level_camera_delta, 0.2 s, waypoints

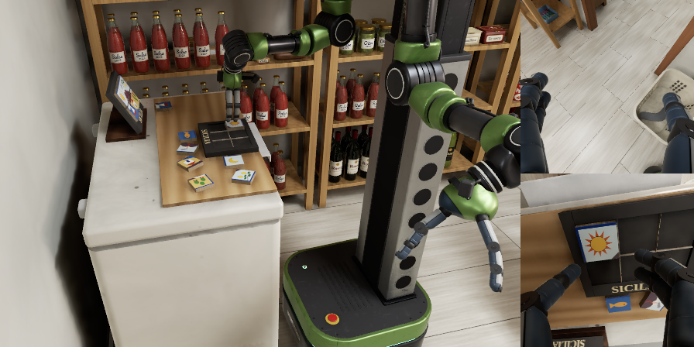R -101 602 1323, -9 100 -3, 19 -2 -98, 61, tips 0 -40 145, 12 39 147, -12 39 147. L 301 524 545, -38 67 -63, -78 13 61, 126, tips 0 75 145, 12 -74 147, -12 -74 147. Base. Camera 1536, 0 53 85, 100 1 0

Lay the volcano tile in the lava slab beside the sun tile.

R451495451489516516501t500500500i500500500m500500500 L500500500 B500500500
